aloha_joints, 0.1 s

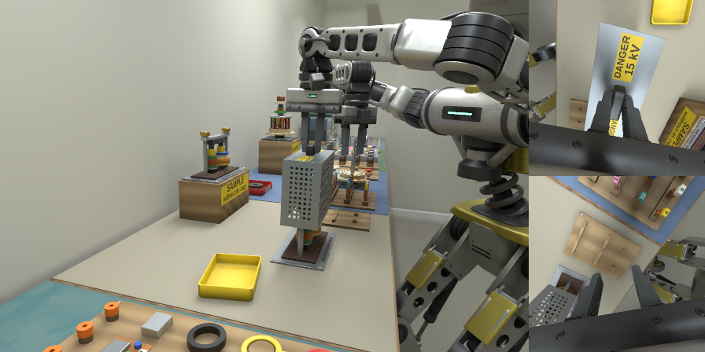R joints 121 56 -99 136 -66 90 156, 285 -181 197, 0 0 -100, -98 -21 0, 41. L joints 110 9 -94 73 109 -95 -58, 474 -1 234, 1 0 -100, 85 -52 1, 16. Torso joints 315. Base. Camera 739 704 335, -22 -95 -22, -98 22 2
[1.920, 0.154, -1.637, 1.265, 1.899, -1.657, -1.006, 0.14, 2.106, 0.982, -1.726, 2.374, -1.160, 1.568, 2.727, 0.38, 0.315, 0.000, 0.000, 0.000]

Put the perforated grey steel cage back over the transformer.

[1.850, 0.174, -1.679, 1.331, 1.848, -1.575, -0.973, 0.01, 2.105, 0.983, -1.726, 2.376, -1.161, 1.568, 2.728, 0.38, 0.315, 0.000, 0.000, 0.000]
